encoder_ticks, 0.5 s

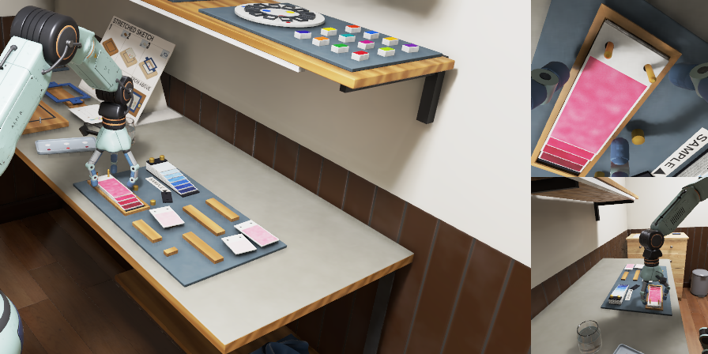R joints -39 33 91 -5 51 35, 407 340 38, -2 0 -100, 99 12 -2, 87, tips 0 -52 147, 44 26 147, -44 26 147. Torso joints 274. Base. Camera -144 -1111 833, 53 72 -44, 83 -54 10
1608,2426,3082,1986,2627,2443,87,0,-52,147,44,26,147,-44,26,147,274,0,0,2048

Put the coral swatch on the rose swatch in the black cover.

1687,2392,3070,1998,2667,2354,87,0,-51,147,45,26,147,-45,26,147,274,0,0,2048
